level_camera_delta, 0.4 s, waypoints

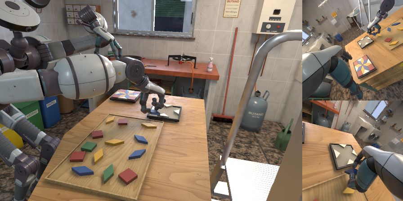R 25 382 786, 3 100 3, 85 -4 53, 12, tips 25 35 134, 27 78 136, 8 56 79. L -256 200 1145, 0 100 0, -97 0 22, 119, tips 22 14 152, 30 -130 154, 6 -130 154. Camera 445, 1 38 92, 100 -4 0

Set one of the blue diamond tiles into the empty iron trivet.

R535501535500550499488t500507497i501492496m500500501 L500500500
